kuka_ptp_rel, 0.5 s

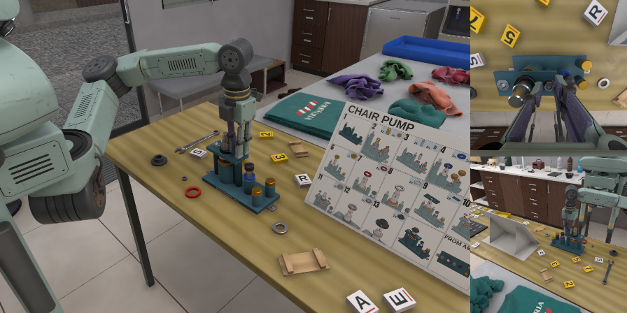R joints -53 106 71 114 68 100 -64, 636 -49 137, 0 0 -100, -1 -100 0, 22. Torso joints 579. Base. Camera 107 -588 598, 58 61 -54, 71 -70 -2

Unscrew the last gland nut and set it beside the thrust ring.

PTP_REL {A1 0.08, A2 0.10, A3 0.08, A4 -0.09, A5 -0.05, A6 0.09, A7 59.56}
